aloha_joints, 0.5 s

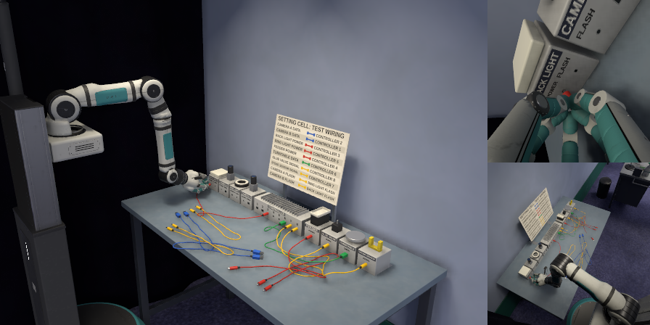R joints 10 78 99 162 61 32, 685 -36 863, 88 13 -45, -46 46 -76, 7, tips 0 -9 146, 10 -3 146, 7 9 145, -6 12 147, -9 -1 146. Torso joints 878. Base. Camera -486 -1811 1748, 59 73 -34, 78 -63 0
[0.167, 1.366, 1.732, 2.825, 1.059, 0.566, 0.04, 0.000, -0.009, 0.146, 0.010, -0.003, 0.146, 0.007, 0.009, 0.145, -0.006, 0.012, 0.147, -0.009, -0.001, 0.146, 0.878, 0.000, 0.000, 0.000]

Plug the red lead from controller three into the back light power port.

[0.168, 1.374, 1.736, 2.832, 1.089, 0.559, 0.00, 0.000, -0.010, 0.147, 0.009, -0.003, 0.147, 0.006, 0.008, 0.147, -0.005, 0.007, 0.147, -0.009, -0.003, 0.147, 0.878, 0.001, 0.000, 0.000]
